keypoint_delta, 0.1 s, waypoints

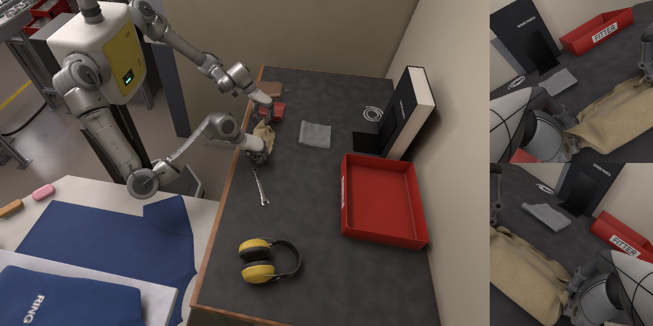R 36 883 734, 4 100 8, 99 -3 -12, 0, tips 18 48 131, 25 63 134, 6 64 134, -11 62 131. L 70 865 923, -1 99 -14, -96 3 26, 0, tips 18 -47 132, 25 -62 135, 7 -62 135, -11 -57 131. Base. Camera 1820, -1 78 62, 100 1 0

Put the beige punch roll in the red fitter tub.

R500493499500500502500500502t500511496i499492497m500497499r500500500 L500500499t501482492i498515494m500506497r500498500 B500500500
